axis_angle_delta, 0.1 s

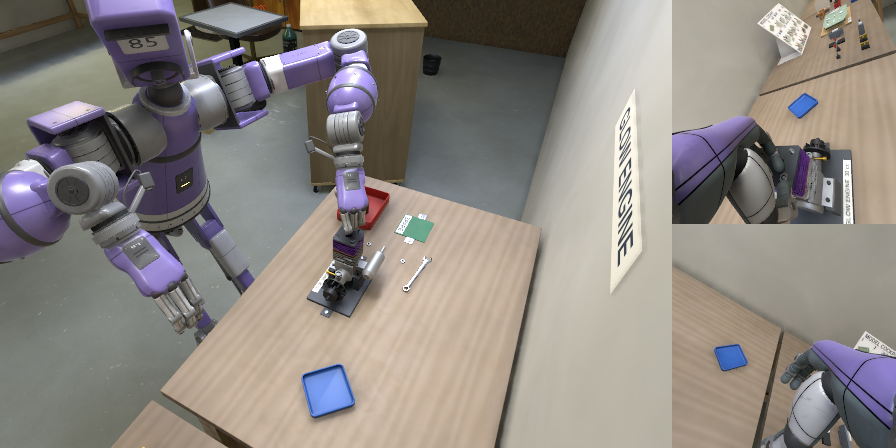R 428 -273 262, 0 0 -100, 100 -1 0, 69, tips 15 5 125, 21 89 125, 4 89 126, -12 89 122. L 471 125 160, -1 1 -100, -73 69 1, 5, tips 17 -33 106, 19 -62 108, 6 -44 73, -10 -40 65. Base. Camera 876 -425 796, -46 58 -68, 79 61 -1

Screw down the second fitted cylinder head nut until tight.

right position: 0.0 0.0 0.0; gripper: 6.9; thumb: 0.0 0.0 0.0; index: 0.0 0.0 0.0; middle: 0.0 0.0 0.0; ring: 0.0 -0.1 0.0
left position: 0.0 0.0 0.1; rotation: -0.01 -0.01 1.00 21.2; gripper: 0.5; thumb: 0.0 0.0 0.0; index: 0.0 0.0 0.0; middle: 0.0 0.0 0.0; ring: 0.0 0.0 0.1
base: 0.0 0.0 0.0
